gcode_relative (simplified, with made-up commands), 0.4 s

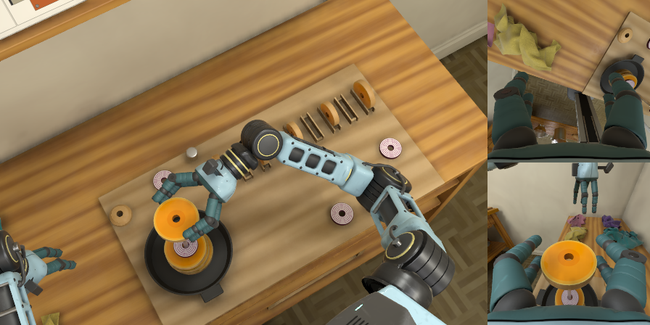R 482 -58 300, 19 96 -21, 98 -20 0, 77, tips 19 -47 131, 19 47 131, -19 49 131, -19 -49 131. L 596 203 293, 0 0 -100, 0 -100 0, 112, tips 19 66 131, 19 -66 131, -19 -66 131, -19 66 131. Base. Camera 145 127 1408, 25 -29 -92, -78 -62 -2

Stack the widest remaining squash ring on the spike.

T1 G91 G1 X0.2 Y0.0 Z-35.7 A0.0 B0.0 C0.0 S77.5
T1 M100 (middle) 0.0 -0.8 -0.9
T1 M100 (ring) 0.0 1.0 0.0
